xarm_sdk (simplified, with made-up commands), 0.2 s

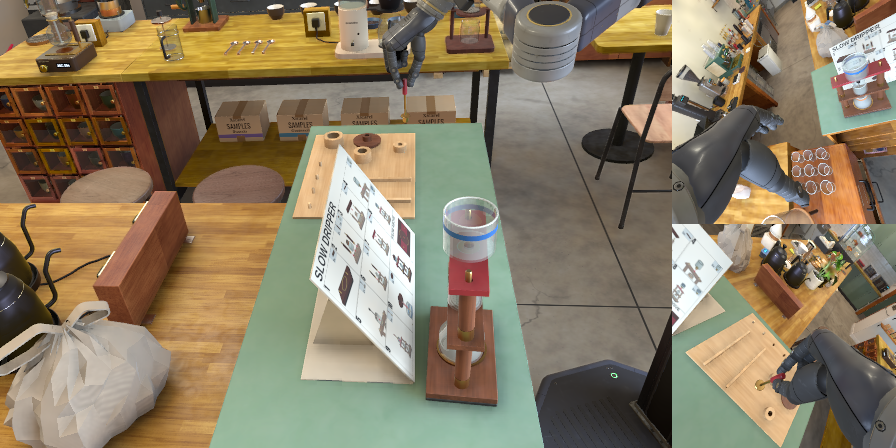R 471 -375 1150, 0 0 -100, 100 -8 0, 0, tips 15 36 125, 16 56 126, 6 44 66, -10 41 59, -21 40 54. L 362 369 1349, 0 0 -100, -100 0 0, 96, tips 15 12 123, 21 -106 124, 4 -106 125, -13 -107 122, -28 -104 102. Base. Camera 827 661 1613, -14 -79 -60, -97 24 -8
right.set_servo_cartesian([471.1, -374.8, 1149.6, -179.9, 0.3, 85.4])
right.set_gripper_position(0)
right.move_thumb(14.6, 35.7, 124.7)
right.move_index(15.9, 56.0, 126.1)
right.move_middle(6.4, 43.8, 66.2)
right.move_ring(-9.6, 41.3, 59.3)
right.move_little(-21.3, 40.4, 53.9)
left.set_servo_cartesian([361.7, 369.2, 1348.9, 179.8, -0.2, -90.0])
left.set_gripper_position(850)
left.move_thumb(15.1, 12.0, 123.1)
left.move_index(21.1, -105.7, 124.2)
left.move_middle(4.0, -106.2, 125.3)
left.move_ring(-12.5, -106.9, 121.5)
left.move_little(-28.1, -104.4, 102.2)
base.move(0.0, 0.0, 0.0)

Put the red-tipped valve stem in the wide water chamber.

right.set_servo_cartesian([480.2, -325.4, 1170.4, -179.9, 0.3, 86.9])
right.set_gripper_position(3)
right.move_thumb(16.2, 43.3, 122.7)
right.move_index(16.9, 48.2, 123.3)
right.move_middle(6.4, 43.8, 66.1)
right.move_ring(-9.6, 41.5, 59.0)
right.move_little(-20.9, 40.1, 54.3)
left.set_servo_cartesian([361.7, 369.2, 1348.6, 179.9, -0.1, -90.0])
